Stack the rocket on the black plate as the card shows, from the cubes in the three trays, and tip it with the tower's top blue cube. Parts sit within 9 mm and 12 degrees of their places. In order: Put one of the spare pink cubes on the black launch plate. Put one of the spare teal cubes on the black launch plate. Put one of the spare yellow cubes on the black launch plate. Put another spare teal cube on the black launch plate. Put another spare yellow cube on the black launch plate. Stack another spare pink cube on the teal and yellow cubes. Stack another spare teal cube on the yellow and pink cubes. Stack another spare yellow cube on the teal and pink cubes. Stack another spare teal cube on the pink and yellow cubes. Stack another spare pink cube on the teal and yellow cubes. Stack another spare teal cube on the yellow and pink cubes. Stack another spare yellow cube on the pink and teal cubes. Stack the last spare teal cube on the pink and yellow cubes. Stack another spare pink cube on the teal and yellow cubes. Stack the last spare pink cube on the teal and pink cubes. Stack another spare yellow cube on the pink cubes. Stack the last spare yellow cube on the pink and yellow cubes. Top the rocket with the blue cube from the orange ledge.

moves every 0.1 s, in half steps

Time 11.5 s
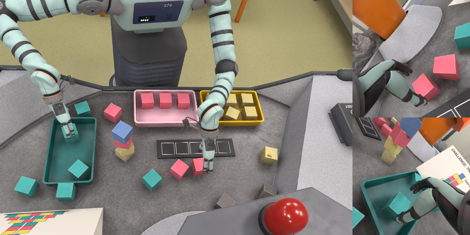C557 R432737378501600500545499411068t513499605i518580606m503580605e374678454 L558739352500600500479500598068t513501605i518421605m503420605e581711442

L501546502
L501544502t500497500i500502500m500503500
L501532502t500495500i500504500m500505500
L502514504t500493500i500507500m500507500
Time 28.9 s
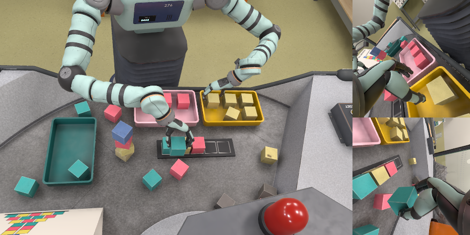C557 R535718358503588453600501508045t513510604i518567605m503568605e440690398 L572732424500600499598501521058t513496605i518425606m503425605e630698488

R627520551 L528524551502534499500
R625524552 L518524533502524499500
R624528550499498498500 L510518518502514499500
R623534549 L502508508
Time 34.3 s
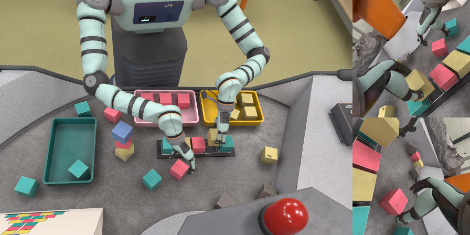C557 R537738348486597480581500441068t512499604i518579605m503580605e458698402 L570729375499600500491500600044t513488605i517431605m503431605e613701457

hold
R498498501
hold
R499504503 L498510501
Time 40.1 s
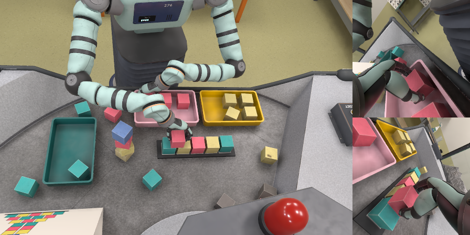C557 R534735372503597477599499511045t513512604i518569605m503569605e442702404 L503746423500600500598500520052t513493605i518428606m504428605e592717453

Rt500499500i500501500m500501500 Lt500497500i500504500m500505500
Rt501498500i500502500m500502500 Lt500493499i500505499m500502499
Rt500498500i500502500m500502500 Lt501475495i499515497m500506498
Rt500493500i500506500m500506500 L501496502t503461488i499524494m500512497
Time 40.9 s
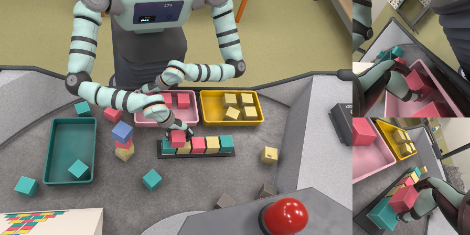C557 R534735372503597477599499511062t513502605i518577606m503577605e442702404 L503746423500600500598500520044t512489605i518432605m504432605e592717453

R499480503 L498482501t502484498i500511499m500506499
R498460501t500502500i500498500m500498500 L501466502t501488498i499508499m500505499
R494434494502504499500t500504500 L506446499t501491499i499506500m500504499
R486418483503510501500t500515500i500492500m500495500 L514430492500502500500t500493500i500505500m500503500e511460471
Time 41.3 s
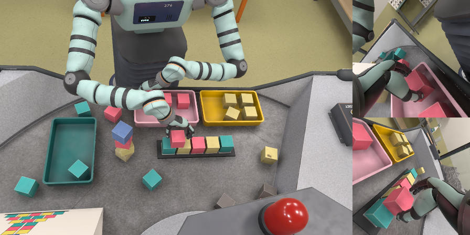C557 R533729372503597478599499511060t513503605i518576606m503576605e442698401 L503741423500600500598500520045t513490604i518432605m504432605e593713450

R463424454505514502500t500503500i500499500m500499500 L538428477t500490499i500506499e527454478
R438442425507520501500t500497500 L564434462502504499500t500484498i500510499m500505499e545448491
R423472406507524501500 L582450450t501476495i500514498m500508498e553454505
R415500400507524501500 L590466444500504500500t502476495i500515498
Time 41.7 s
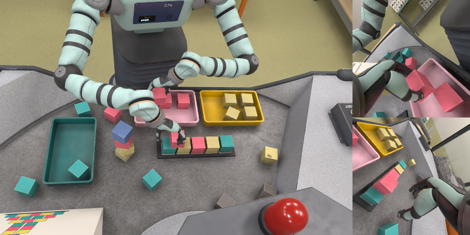C557 R521715357500598482600499496055t513506605i518574606m503574605e436689399 L516726415500600500598500517044t513489605i518433605m504432605e602702447

R408516407507526501500 L593480442500504500500t502477496
R400522418507528501500 L595488441500504500500t501480496i499513498
R389524436506528499500 L596494442t501482497i499512498m500507498
R379524455508528498500 L596498442499504498500t501484498i499510499m500506499
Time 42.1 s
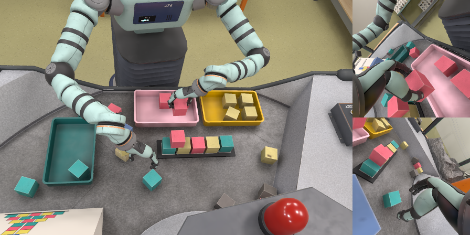C557 R499720338498599489597499476057t513505605i518574606m503574605e428688400 L537723402499600500599501514044t513489605i518433605m504432605e611697452

R373524477508528498500 L593500442499504498500t501485498i500509499m500505499
R369524495506526499500 L593500442499504498500t501486498e504490498
R369524511506526499500 L596500442e497490490
R374526519508524498500 L594500443499502498500
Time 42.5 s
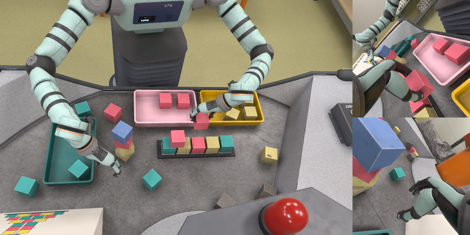C557 R470726336498600495590499456057t513505605i518574606m503574605e411690408 L558724388499600500599501511045t513490604i518433605m503432605e613694452

R385528523508520498500 L587500447499502498500t501483498i500510499
R400532521506518499500 L577500453499502498500t501482498i500511499m500506499
R431534515504514498500 L560500464t501482497
R460534511502508499500 L542500477
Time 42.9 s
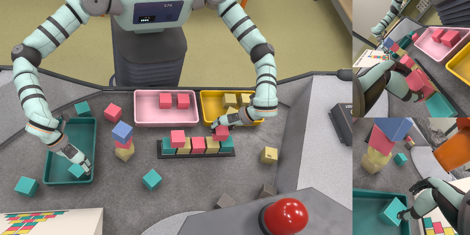C557 R450733340500600499584500445057t513505605i518574606m503574605e398690418 L574724378499600500600501510045t513490605i518432605m503432605e611690448

R481520506 L523500487
hold
hold
R502496504 L500496504499500498500t501484498
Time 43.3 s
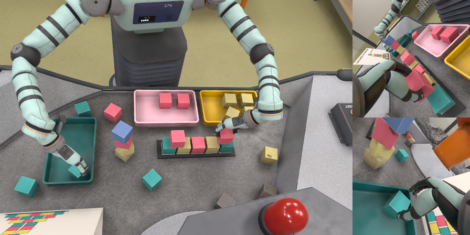C557 R446737341500600500582500443057t513505605i518574606m503574605e397691419 L578725376500600500600500510044t513489604i518432605m503432605e610689447

R502496504500502500500
L499498503
R501496502500500500500
R501500502 L499500503
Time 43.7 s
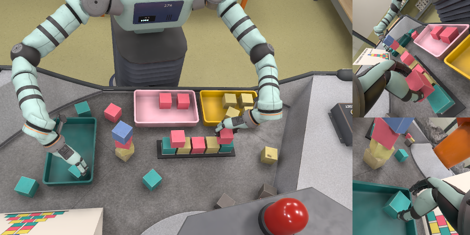C557 R446737341500600500582500443057t513505605i518574606m503574605e397691420 L578725376500600500600500510045t513490605i518433605m503432605e610689447

R501514502 L497516504503500501500
R501528502 L496532505
R501532502 L497532504
R499532503t500501500i500498500m500498500 L500524504
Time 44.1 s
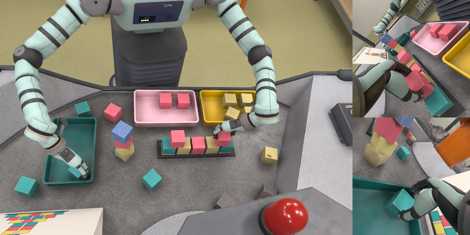C557 R447742341500600500582500443057t513505605i518574606m503574605e399694420 L577730376500600501600500510045t513490605i518433605m503432605e609692447

R499522503t500504500 L502514504
R502508504t501514499i500491500m500495500 L501506502t501487498i499508499m500505499
R502502504t500503500i500497500 Lt500496500i500503500m500502500
Ri500500499m500495500 Lt500501500i500499500m500499500
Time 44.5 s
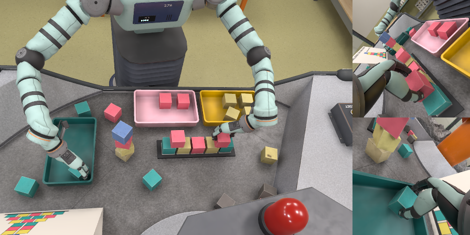C557 R447746341500600500582500443047t513511605i518570606m503571605e399696420 L577733376500600501600500510045t513490604i518432605m503432605e609693447

Rt500509499i500494499m500497499 Lt500501500m500498500
Rt502527494i499484498m500493499 Lt500501500i500498500m500498500
Rt504541486i499475495m501489497 Lt500502500i500497500m500497500
Rm501488497 Lt500505500i500494500m500495500
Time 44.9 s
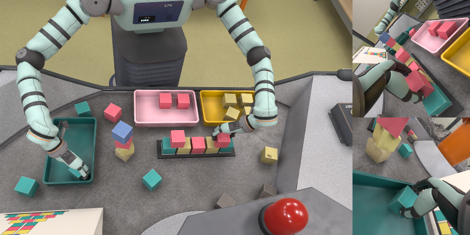C557 R447746341500600500582500443044t513513604i518569605m503569605e399696420 L577733376500600501600500510050t513492605i518430606m503429605e609693447

Rt503534489m500487497 Lt500506500i500493500m500494500
Rt502528492i500480496m500489498
Rt501521495i500485498m500491499 Li500498500
R501492502t500516497i500489499m500494499 L500494504
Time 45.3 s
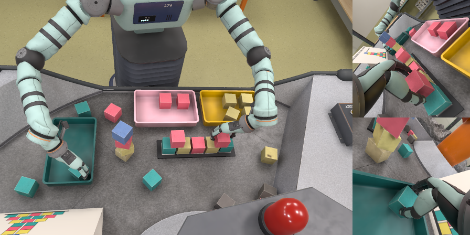C557 R447746341500600500582500443044t513512604i518569605m503569605e399696420 L577733376500600501600500510062t513498605i518423606m503424605e609693447

R501478502t500512499i500491500m500495500 L500488504
R501460502t500509499i500493500m500496500 L501480502501502502500
R502436504t500507500i500495500m500497500 L501466502
R512420500500504500500t500509499 L501456506500502500500
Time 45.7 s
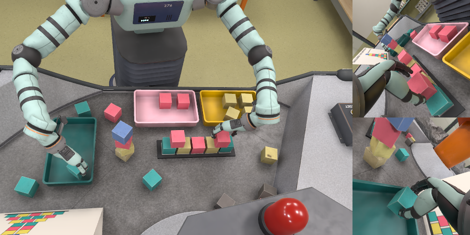C557 R447738341500600500582500443046t513511605i518569605m503569606e398692420 L577729376499600502600501509062t513498605i518423606m503423605e609691447

R554430495500514500500t501514498i499492499m500496499 L510458522499508498500
R601450488500526500500t501520496i499488498m500494498 L518468540500516500500
R624466484500534500500t502525495i499485498m500492499 L526488552501520502500
R629472486500538500500t502524495m501492499 L529506557500522500500
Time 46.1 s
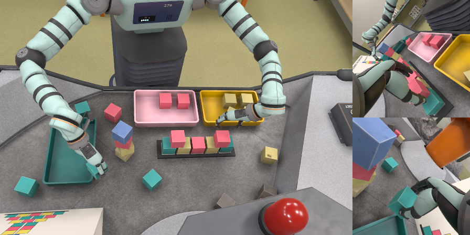C557 R468727337499600501568501427044t513512605i517569605m503569605e404688412 L582723385500600501600500497062t513498605i518423606m503423605e614688451

R630474488499540498500t502523495i500485498 L527516558500524500500
R629476490497542499500t501521496i500486498 L526520559501526502500
R630476499498542501500t501519496i500487498m500493498 L525524557501526502500
R628476509500542500500t501518497i500488499m500494499 L525526557500526500500
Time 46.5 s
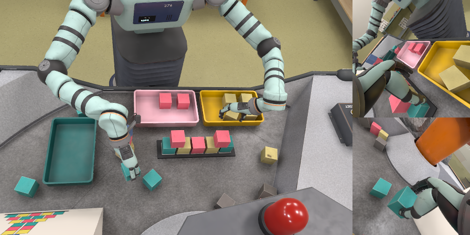C557 R497722336500600501542501409044t513512605i518569605m503569605e424688401 L587728397500600500598500478062t513498605i518423606m503423605e620691459

R627476523499542498500t501517497i500489499 L526526556500524500500
R624476534497540499500t501516497i499490499m500495499 L525526554500524500500
R620476548498534501500t501515498 L522524552500522500500
R615478560498528501500 L519520547502516499500
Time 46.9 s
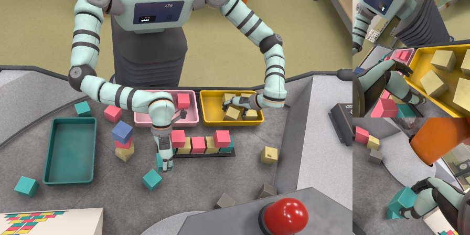C557 R521718342500600501518501402045t513512604i518569605m503569605e449686397 L592734407500600500593500463062t513498605i518423606m503423605e624693467

R608478571498518501500t501518497i500489499m500494499 L515514535502512499500
R603478578t501519497i500488499 L510508526500508500500
R598480583t502520496i500487498 L503502514
R592482584
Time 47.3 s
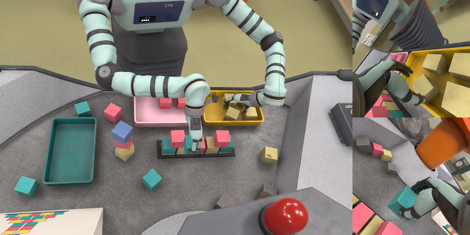C557 R544714358499600500509500400045t513512605i518569605m503569605e470684400 L595737412500600500591500458062t513498605i518423606m503423605e626693471

R585490579
R575498570t501519497i500488499
R556510551
R533518534t501518497
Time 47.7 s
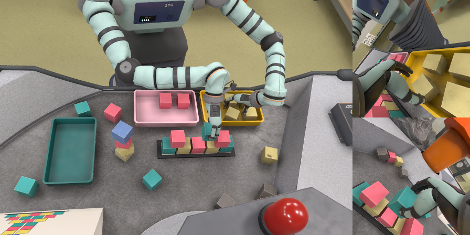C557 R562715374499600500510500400045t513512605i518569605m503569605e485683406 L595737412500600500591500458062t513498605i518423606m503423605e626693471

R514512517t501517497i499489499
Rt501516497
R496496502
hold
Rt501519497i500488498
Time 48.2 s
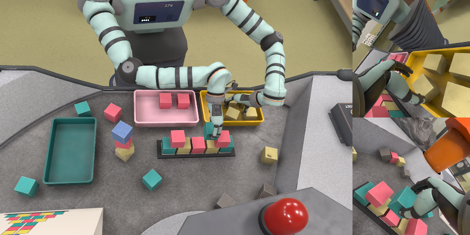C557 R563717375499600500510500400045t513512604i517569605m503569605e487684407 L595737412500600500591500458062t513498605i518423606m503423605e626693471

Ri500487498
Rt501520496
R494496501t501519497 L496496502
Ri500488499
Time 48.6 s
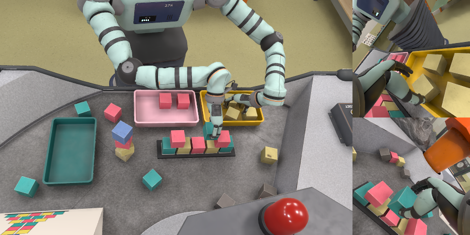C557 R563717374499600500510500400045t513512604i518569605m503569605e487684407 L595737412500600500591500458062t513498605i518423606m503423605e626693471

hold
hold
R497520504499500498500t501517497i499488499 L497510504
R498544505 L497524504
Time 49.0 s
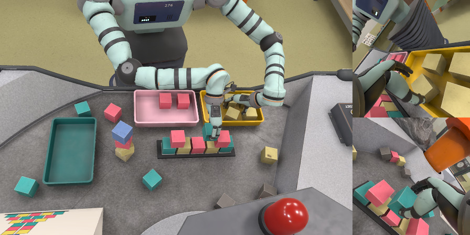C557 R563720375500600500510500400045t513512604i518569605m503569605e486685407 L595739413500600500591500458062t513498605i518423606m503423605e626694471

R499554503499500498500e498520505 L498528501
R498552501t501518497e498516505 L498526501
R496542502 L498528501
R497528504 L496526502t500497500i500502500m500503500
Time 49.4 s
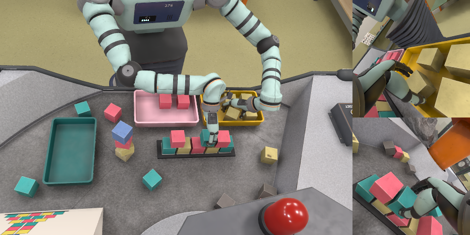C557 R563730375500600499510499400045t513512604i517569605m503569605e486690408 L595745412500600500591500458062t513498605i518423606m503423605e624698471

R496514502 L499518503t500495500i500504500m500505500
R496504502t500514498i500491499m500496499 L498508501500500500500t500493500i500506500m500505500
Rt500505500i500497500m500498500 L496502502t500495500i500504500m500505500
Rt500499500i500501500m500501500 Lt500496500i500504500m500505500
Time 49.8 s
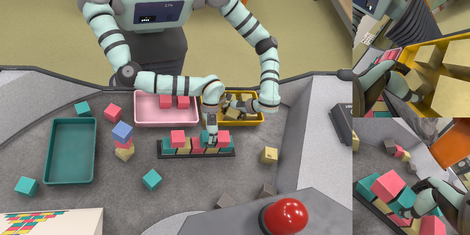C557 R563733375500600499510499400046t513511605i518569605m503570605e486691409 L595748413500600500591500458050t513492605i518429606m503430605e623700471

Rt500499500i500501500m500501500 Lt500496500i500504500m500505500
Rt500499500i500502500m500502500 Lt500501500i500501500m500501500
Rt500498500i500502500m500502500 Lt501484498i499509499m500504499
Rt500493500i500505500m500505500 L498496501t502468493i499519497m500510498
Rt500492500i500506500m500506500 Lt504458486i499526494m500514496
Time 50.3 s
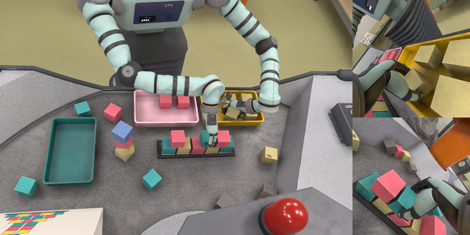C557 R563733375500600499510499400056t513506605i518574606m503574605e486691409 L595748413500600500591500458044t513488604i517432605m503432605e623700472

Ri500504500m500504500 Lt503465489i500523495m500513497
Lt502468491i500522495m501514497
R496494502t500499500 L498494501t501475494i500518497m501511498
R496480502500502500500 L498480501t501482496i499513498m500509498
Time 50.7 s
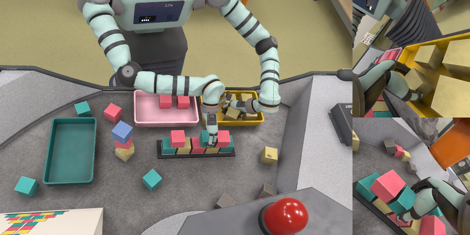C557 R563732375500600499510499400063t513501605i518577606m503577605e486691409 L595747413500600500591500458044t513489605i518432605m504432605e623700471

R495462498500506500500t500497500i500503500m500503500 L498462501t501486498i499509499m500507499
R477444488500516500500 L496440500500492500500t500489499i500507499m500505499
R457436471500524500500 L490420499500482500500t500492499i500505499
R428454448500534500500 L471406489500468500500t500493500i500504500m500504500
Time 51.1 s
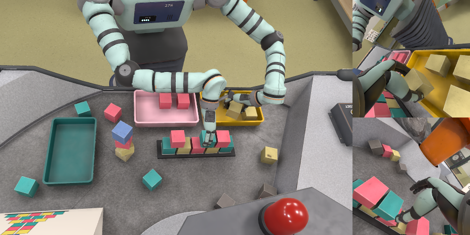C557 R557721370501600500496500400068t513499605i518579606m503579605e484688407 L593733412500600500594500467045t513490604i518432605m504432605e627693472

R404480430500544500500e459494475 L450404475500456500500t501489499i500505500
R393506422500550500500e456500479 L427426458501452502500t501483498i500509499m500506499
R392522420501550502500e462506485 L411452442501452502500t501477496i500513498m500509498
R393534422501550502500e469506490 L420466421500462500500i499514498
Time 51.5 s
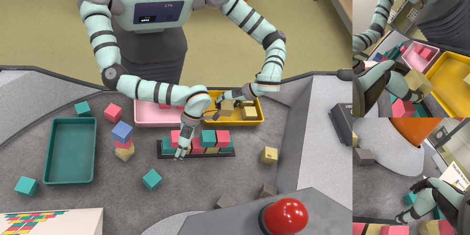C557 R534724352501600500460501409069t513498605i518580606m503580605e474688402 L577720401501600501600499501044t512489605i518433605m504432605e626688467

R397538425500550500500e476504493 L439472406498476501500t501479496i499512498
R406540433498544501500e484500495 L462474402498486501500t501480497
R419542444499534503500 L479478409t501482497i500511499m500507499
R442540461498524501500 L489482426t501483497i500510499
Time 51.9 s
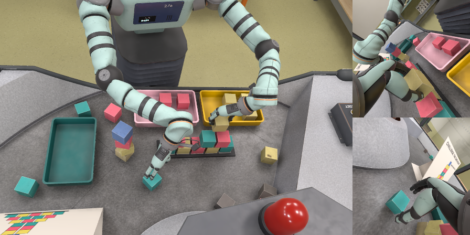C557 R515734338500600501434501425069t513498605i518580606m503580605e470689401 L570715380500600502600500509044t512490605i518432605m503432606e615686450

R465534478498516501500 L493486449t501484498i500509499
R483518494498508501500 L495492475
R494502501 L499496494t501485498
Li500509499
